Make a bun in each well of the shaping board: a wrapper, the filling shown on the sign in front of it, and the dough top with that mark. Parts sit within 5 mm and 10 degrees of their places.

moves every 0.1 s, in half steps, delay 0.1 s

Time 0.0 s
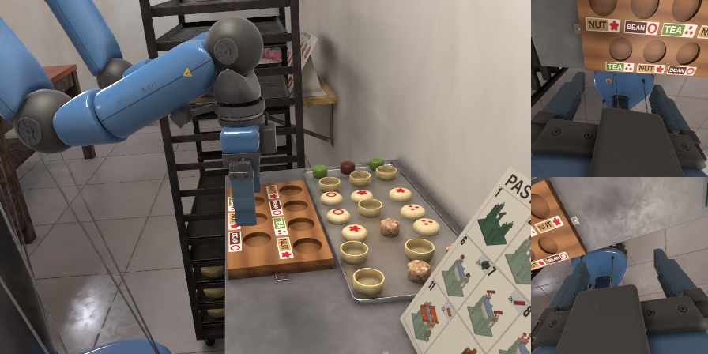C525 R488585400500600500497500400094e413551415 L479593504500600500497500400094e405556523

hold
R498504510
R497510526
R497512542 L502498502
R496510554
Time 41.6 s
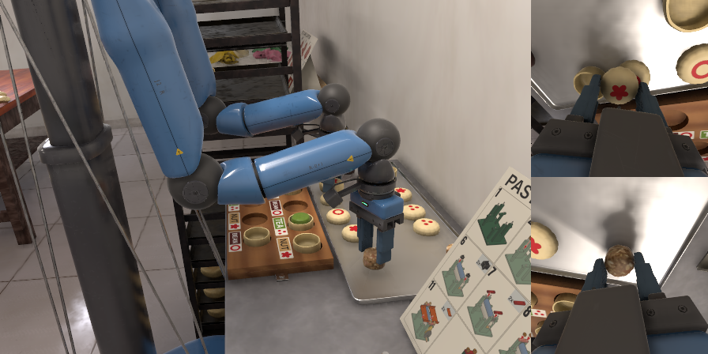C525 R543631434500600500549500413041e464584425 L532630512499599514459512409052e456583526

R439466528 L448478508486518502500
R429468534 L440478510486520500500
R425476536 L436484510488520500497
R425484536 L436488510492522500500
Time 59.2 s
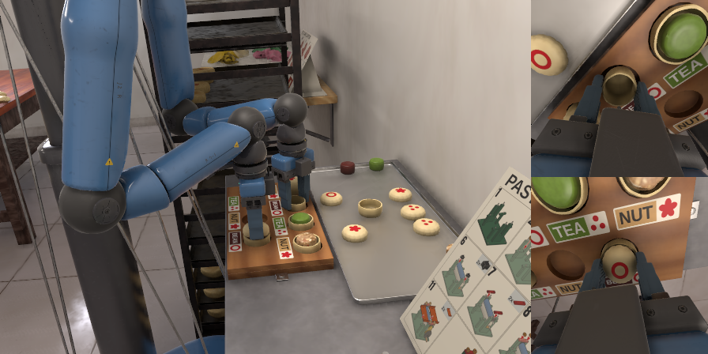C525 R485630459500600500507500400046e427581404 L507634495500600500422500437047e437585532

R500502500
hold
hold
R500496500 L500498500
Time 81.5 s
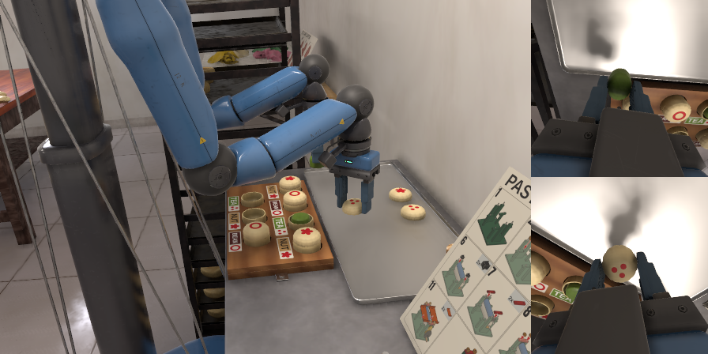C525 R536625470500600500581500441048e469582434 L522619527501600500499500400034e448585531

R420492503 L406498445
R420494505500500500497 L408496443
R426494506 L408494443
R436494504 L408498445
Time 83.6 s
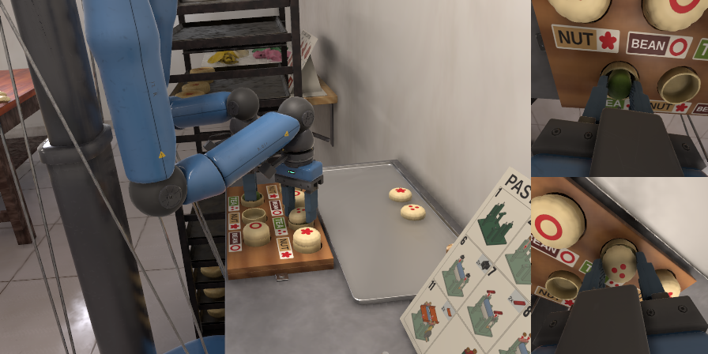C525 R509630472500600500579500439046e448585423 L480631503500600500499500400040e414580548

hold
hold
R500496500 L500496500
R500480500 L500484500
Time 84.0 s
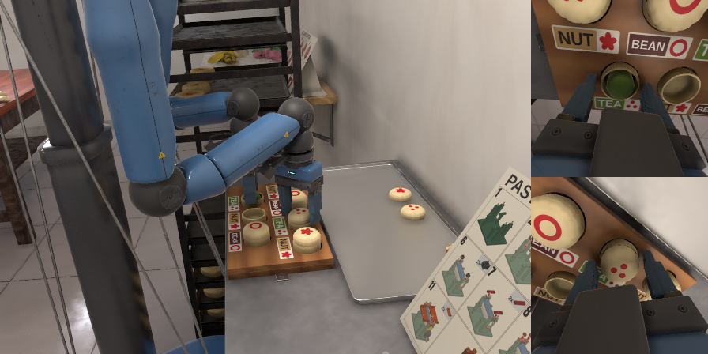C525 R509631472500600500579500439065e448585423 L481631503500600500499500400065e414580548

R504464500500502500497 L504470498
R522466491500506500500 L528466493
R543480479500512502500 L556472490
R561490472500518502500 L581482485
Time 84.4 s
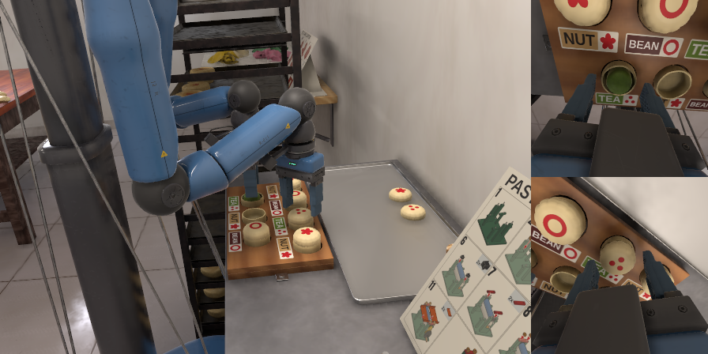C525 R511625471500600500578500437065e449585424 L483626503500600499499499400065e417581546

R573496466500522500500 L595492483
R579500465500522498500 L599498481
R577502464500522498500 L599498481
R575502464498522500497 L597498483
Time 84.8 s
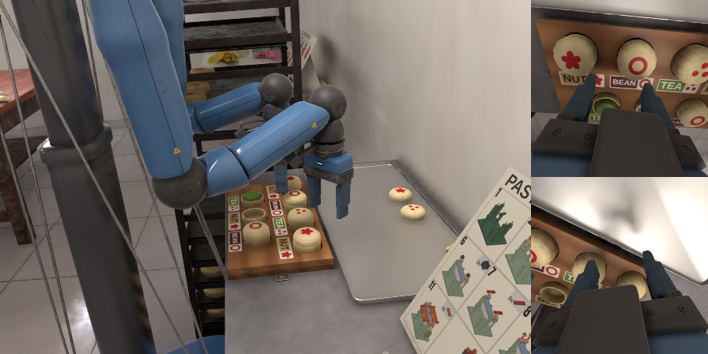C525 R526624464499600500568501426062e458584428 L502623499500600499499499400065e433585534

R575504464498522500500 L597498483
R577506464500522498497 L599500483
R577508466500522498500 L599502481
R577508464500522498497 L597506481
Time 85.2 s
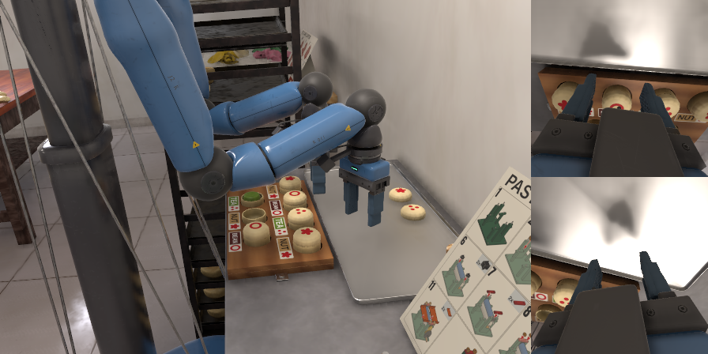C525 R543625456499600500554501416056e469582431 L524623495500600499499499400065e453584525

R575506464500522500500 L597510481
R575506466500522500497 L597512483
R575508466498524498500 L597510483
R575508464498522498500 L597512481
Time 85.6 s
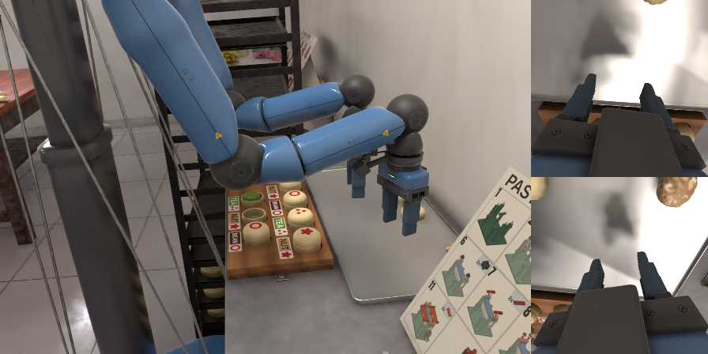C525 R560627448499600501539501408050e483578431 L546626491499600500499500400065e472578519

R575508464500522500500 L595512483
R569508468500520500500 L587512485
R561508472500518498500 L577510484
R545506479500514498500 L558508488
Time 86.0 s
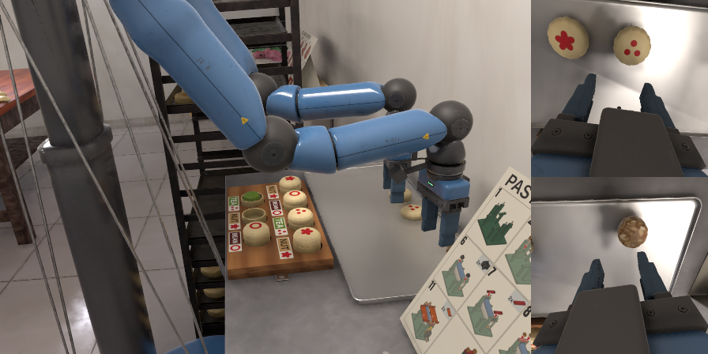C525 R576629441499600500523500403050e498570430 L566628487499600500499500400065e491567513

R528504487500508498500 L538506493
R514500494500504498500 L516504497
hold
hold
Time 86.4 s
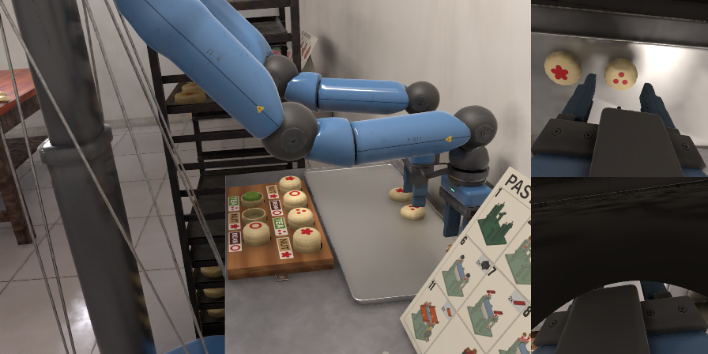C525 R584630437500600500516500401050e505565429 L576630486499600500499500400065e501559511

R498500500
R500502500500500500497 L500502500500500500497
R500510500 L500518498
R500516500 L500534496
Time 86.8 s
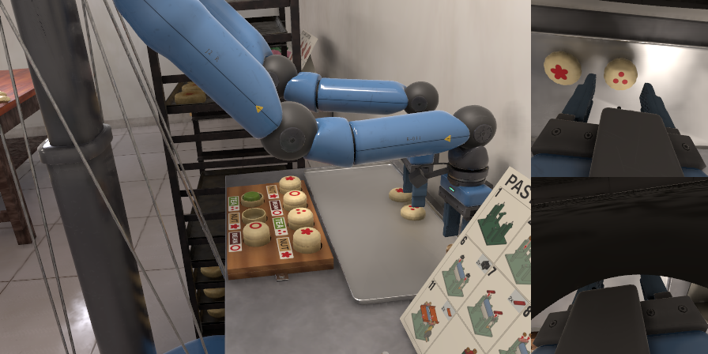C525 R584630437500600500516500401050e504565429 L575630486500600500499500400065e501559511

R498518500 L500536498
R500516500 L500530500500500500497
R500512500500500500497 L498522500
R500506500 L500512500
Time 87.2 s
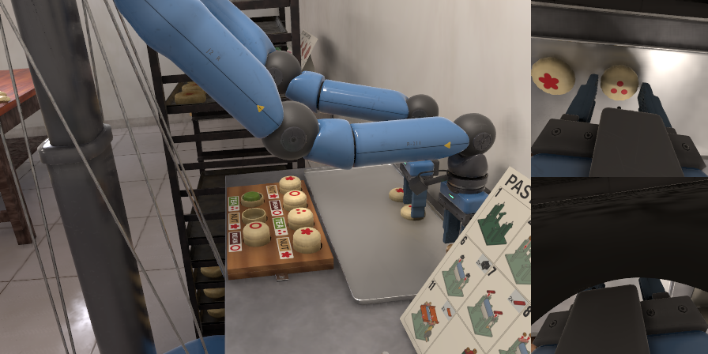C525 R584634437500600500516500401047e505565429 L576638485499600500499500400059e503556510

L500506500
hold
hold
R498500500500500500497 L498498500500500500497
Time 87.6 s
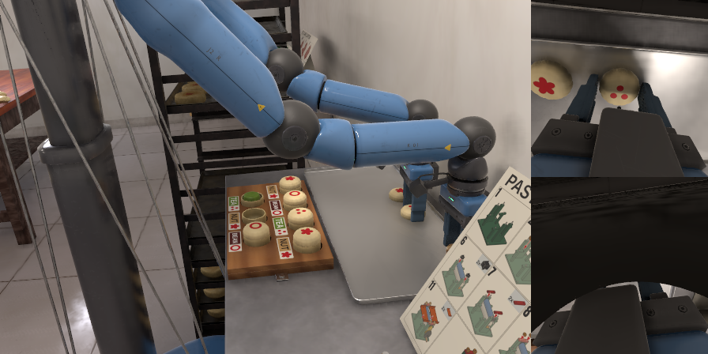C525 R584635437500600500516500401044e505565429 L576639485500600500499500400059e504555509

L498500500
R500500500500500500497
R500500500 L500500500500500500497
hold
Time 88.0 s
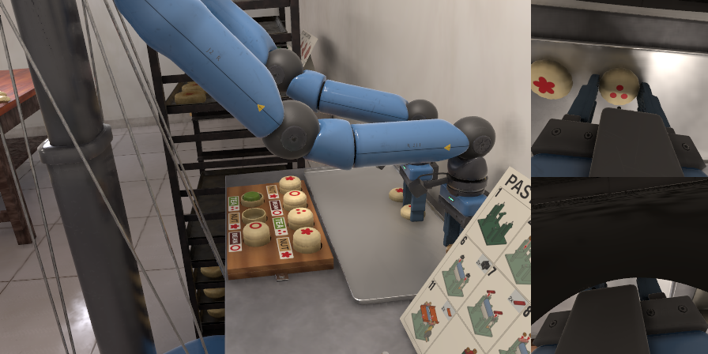C525 R584635437500600500516500401042e505565429 L575639485500600500499500400057e504556509

hold
L500498500500500500497
hold
R500496500 L500498500
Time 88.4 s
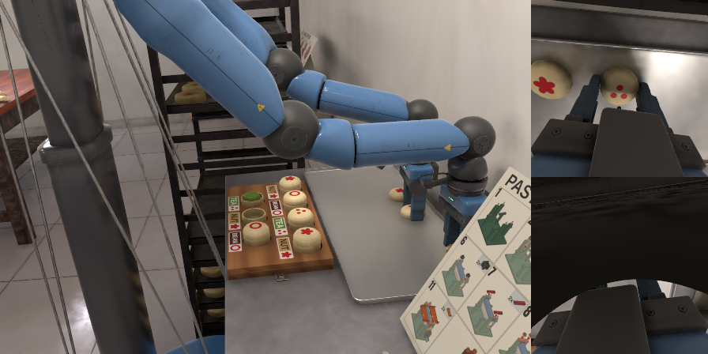C525 R584635437500600500516500401042e505565429 L576639485500600500499500400053e504555510

R500484500 L500484500500500500497
R500470500 L496470500
R498466500 L474466505
R498468500 L448466510500500500497
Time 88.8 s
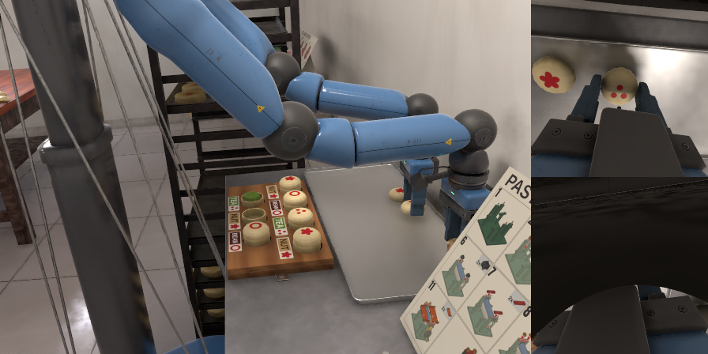C525 R584631437500600500516500401042e505565429 L575635485500600500499500400051e502557510

R498466500 L424466514
R498464500 L409468515
R498470500 L403474517502500500497
R500480500 L401480519
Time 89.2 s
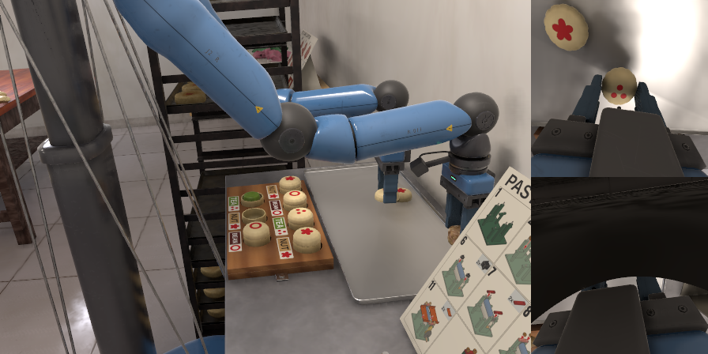C525 R584624437500600500516500401042e504565429 L558628488500600500499500400049e485571515

R500490500 L401484519
L399484519
L399484519
L401484519500500502497
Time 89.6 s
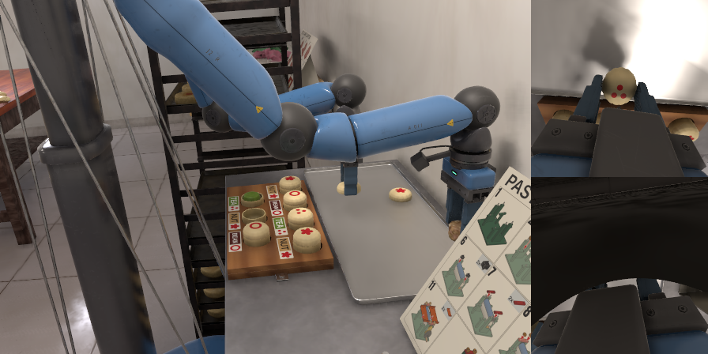C525 R584622437500600500516500401042e504565429 L536624493500600500499500400048e466581521

L401490519
R500498500 L399496519
L399500519
L399500517
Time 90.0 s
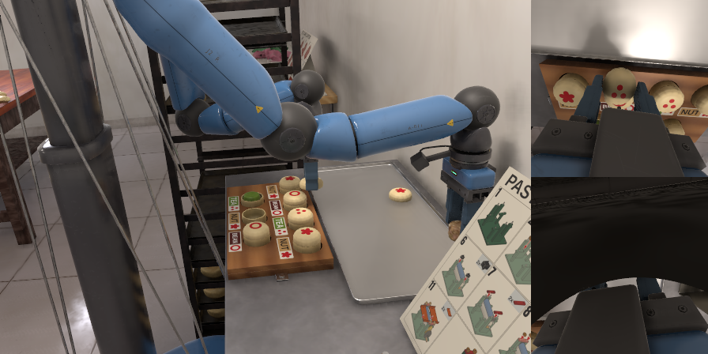C525 R584622437500600500516500401042e504565429 L515622497500600500499500400047e447585528

L399500519
L401502519
L409502517
L419502515
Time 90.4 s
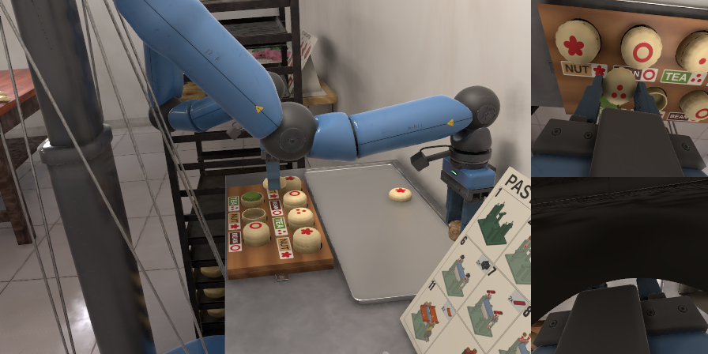C525 R584622437500600500516500401042e504565429 L493622501500600500499500400047e428584538

L438502512
L458504507
L480502503
hold
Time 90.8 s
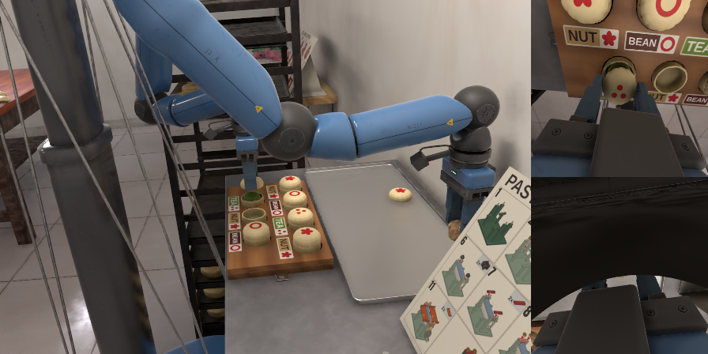C525 R584622437500600500516500401042e504565429 L481623503500600500499500400047e417581547

hold
L500514498
L500528500
L500530500
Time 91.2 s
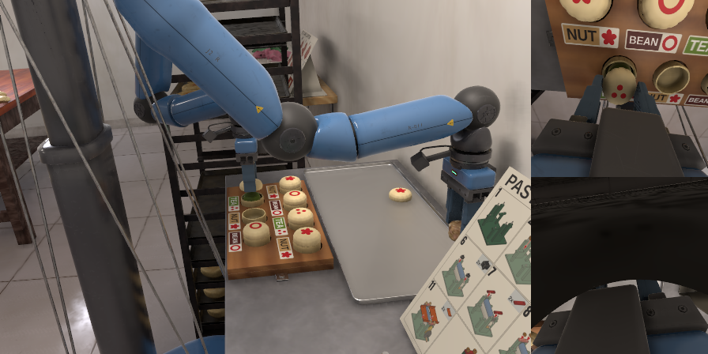C525 R584622437500600500516500401042e504565429 L481625503500600500499500400047e416580547

L500526500
L500518500
L500512500500500498518
hold
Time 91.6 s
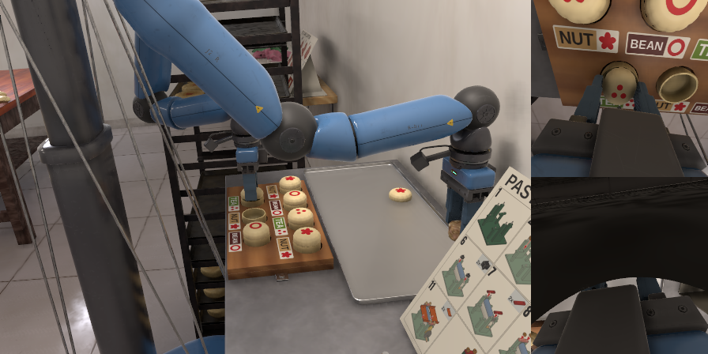C525 R584622437500600500516500401042e504565429 L481630503500600500499500400047e415580548

L498502500500500500500
hold
hold
hold
R496498502 L500496500
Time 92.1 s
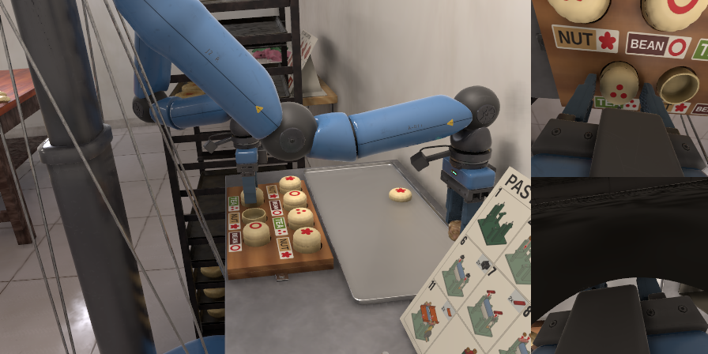C525 R584622437500600500516500401042e504565429 L481630503500600500499500400065e415580548

R478496509 L500480500
R455494521 L504464500
R431492530 L526468503
R413492537 L554480504
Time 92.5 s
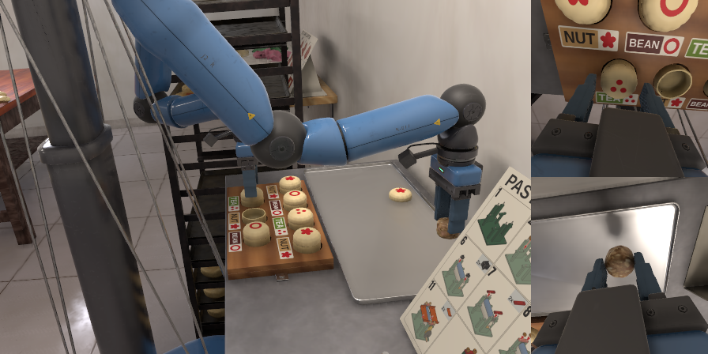C525 R577621440500600500516500401042e500569430 L482625503500600500499500400065e416580547

R405494541 L578488505
R405494541 L592494505
R405496539 L596498505
R405496541 L596498507
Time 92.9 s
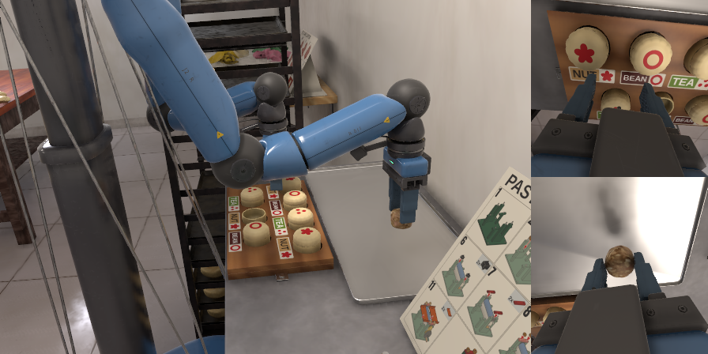C525 R556619449501600500516500401042e482578431 L499623504500600500499500400065e427584537

R405494541 L596498507
R405494541 L596498507
R405498541 L594500505
R405502541 L594504505
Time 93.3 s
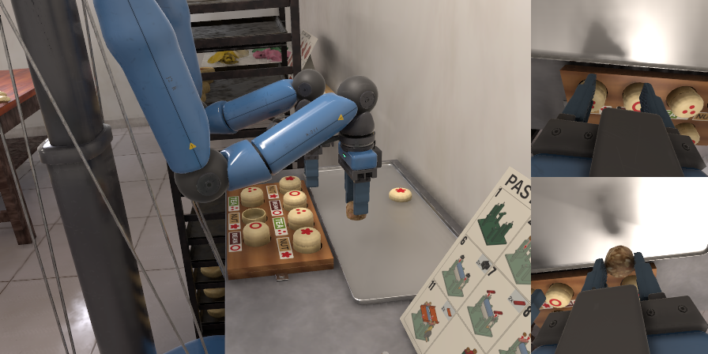C525 R535618458500600500516500401042e466583430 L521623506499600500499500400065e445585529

R405506541 L596508505
R405506541 L596508507
R405504541 L594510505
R405502541 L594512505
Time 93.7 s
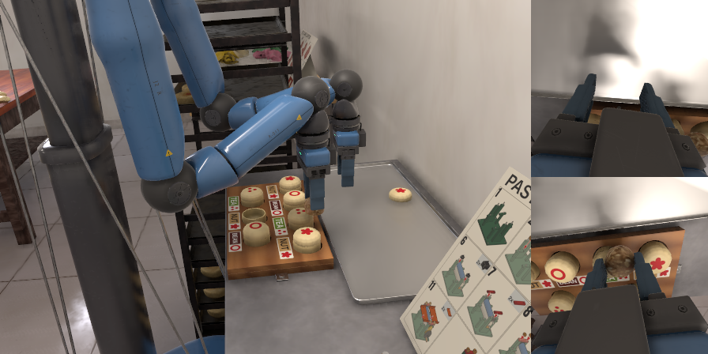C525 R514619467500600500516500401042e452585426 L542625507499600500499500400065e463582525

R405500541 L594512505
R405500541 L594510507
R413506539 L588510505
R425514534500500502500 L578510505
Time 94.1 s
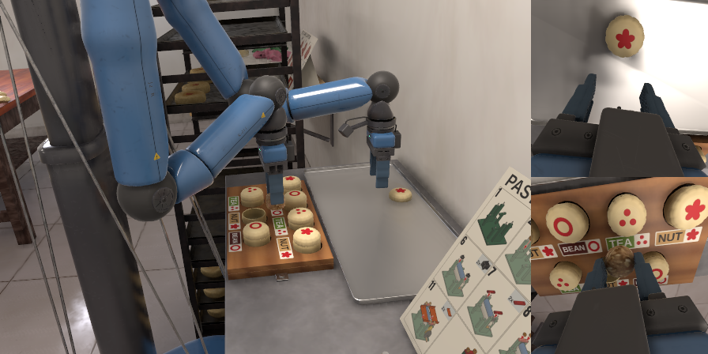C525 R496619475501600500516500401042e444585419 L560628508499600500499500400065e482574523

R443514526 L558510504
R461514517 L536508501
R482508509 L518504501
R494502504
